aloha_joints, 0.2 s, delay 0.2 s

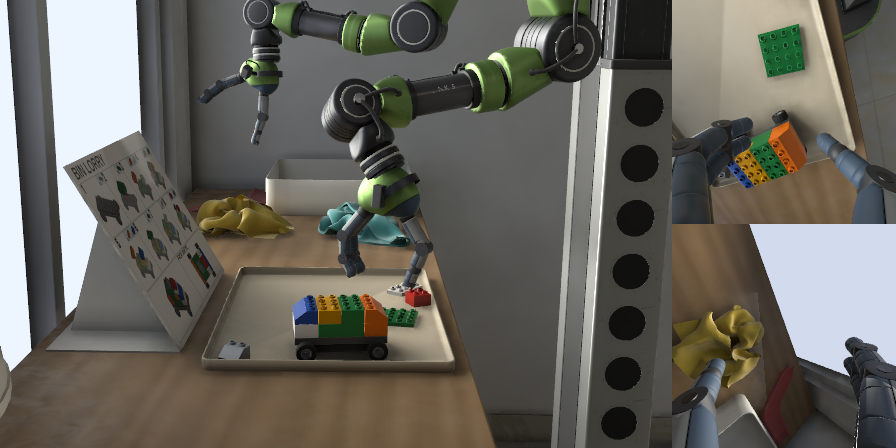R joints 18 17 83 6 -106 -4, 624 -369 254, 58 -5 -81, 78 -25 57, 126, tips 0 -75 146, 12 74 147, -12 74 147. L joints 21 -11 93 -28 -105 -49, 313 355 107, 7 -1 -100, -89 46 -7, 69, tips 0 44 144, 12 -41 143, -12 -43 145. Torso joints 815. Base. Camera 360 1599 453, 2 -98 -22, -100 -2 1
[0.363, -0.196, 1.621, -0.482, -1.832, -0.860, 0.55, 0.000, 0.044, 0.144, 0.012, -0.041, 0.143, -0.012, -0.043, 0.145, 0.322, 0.303, 1.452, 0.108, -1.844, -0.068, 1.00, 0.000, -0.075, 0.146, 0.012, 0.074, 0.147, -0.012, 0.074, 0.147, 0.815, 0.000, 0.000, 0.000]

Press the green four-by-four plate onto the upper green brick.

[0.444, -0.246, 1.684, -0.063, -1.975, -0.203, 0.33, 0.000, 0.030, 0.133, 0.012, -0.030, 0.132, -0.012, -0.031, 0.135, 0.322, 0.303, 1.452, 0.108, -1.844, -0.068, 1.00, 0.000, -0.075, 0.146, 0.012, 0.074, 0.147, -0.012, 0.074, 0.147, 0.815, 0.000, 0.000, 0.000]
